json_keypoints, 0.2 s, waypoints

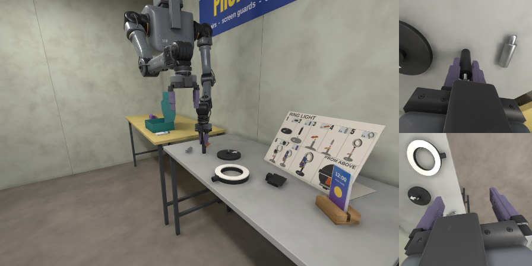R 610 -198 337, 0 0 -100, 0 -100 0, 94. L 350 40 71, 0 0 -100, -87 -50 0, 24. Base. Camera 1285 -511 417, -84 47 -25, 49 87 -3
{"right": {"points": [610.4, -198.0, 457.2, 610.5, -141.0, 337.2, 610.4, -255.0, 337.1]}, "left": {"points": [349.6, 40.2, 190.6, 331.0, 29.0, 70.6, 369.1, 50.8, 70.7]}, "base": [0.0, 0.0, 0.000]}

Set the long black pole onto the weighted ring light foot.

{"right": {"points": [610.4, -198.1, 457.1, 610.5, -141.1, 337.1, 610.4, -255.1, 337.1]}, "left": {"points": [356.0, 45.9, 227.6, 347.9, 40.1, 107.6, 365.1, 50.9, 107.6]}}
